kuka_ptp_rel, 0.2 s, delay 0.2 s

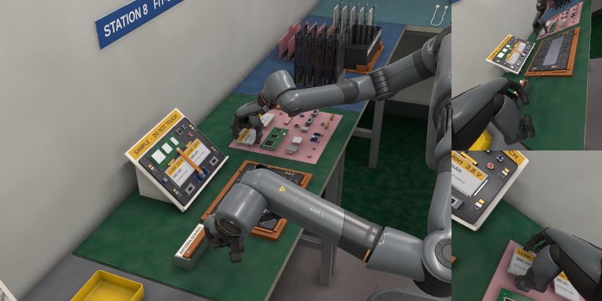R joints 37 34 -44 98 17 -83 65, 641 -137 18, 1 0 -100, 97 -23 1, 33, tips 16 12 124, 26 79 125, 6 44 68, -13 40 61. L joints -2 67 11 106 91 -74 -36, 501 428 76, 0 -1 -100, -70 71 0, 9, tips 17 -28 107, 26 -64 109, 6 -44 74, -13 -40 66. Torso joints 586. Base. Camera 184 1219 869, 31 -79 -53, -94 -34 -5

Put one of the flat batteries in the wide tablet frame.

R: PTP_REL {A1 1.68, A2 -1.63, A3 -0.06, A4 1.74, A5 -0.07, A6 -4.00, A7 0.77}
R: GRIP(17.9)
R: SET_middle({middle_x 0.0, middle_y 0.0, middle_z -1.4})
L: PTP_REL {A1 0.02, A2 -0.02, A3 0.00, A4 -0.12, A5 0.04, A6 -0.01, A7 -0.11}
L: GRIP(9.7)
